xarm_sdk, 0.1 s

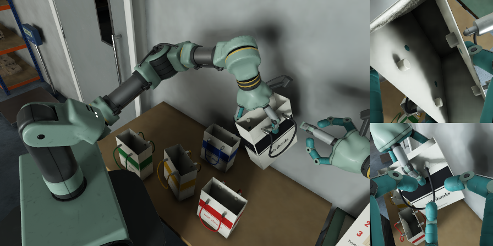R 584 -128 1409, 11 95 -29, 80 -26 -54, 40, tips 0 -28 132, 24 14 133, -24 14 132. L 565 1 1337, 42 -20 -89, -1 -98 22, 75, tips 0 52 146, 37 -21 146, -37 -20 146. Base. Camera 91 -340 1801, 38 63 -68, 88 -47 6
right.set_servo_cartesian([583.6, -127.6, 1409.1, -118.2, -52.5, 16.4])
right.set_gripper_position(238)
right.move_thumb(0.0, -28.1, 132.3)
right.move_index(24.2, 13.9, 132.8)
right.move_middle(-23.8, 14.1, 132.3)
left.set_servo_cartesian([565.1, 0.9, 1337.1, 166.2, -24.2, 5.1])
left.set_gripper_position(447)
left.move_thumb(0.0, 51.7, 146.2)
left.move_index(37.3, -20.7, 145.9)
left.move_middle(-36.6, -20.1, 146.0)
base.move(0.0, 0.0, 0.0)

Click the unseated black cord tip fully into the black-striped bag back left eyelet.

right.set_servo_cartesian([583.4, -101.7, 1403.7, -118.3, -52.4, 16.5])
right.move_thumb(0.0, -28.7, 132.3)
right.move_index(24.6, 14.1, 132.6)
right.move_middle(-24.0, 14.4, 132.5)
left.set_servo_cartesian([565.1, 1.3, 1337.4, 166.2, -24.2, 5.2])
left.set_gripper_position(359)
left.move_thumb(0.0, 41.6, 145.4)
left.move_index(36.1, -14.8, 145.8)
left.move_middle(-32.7, -13.4, 145.0)
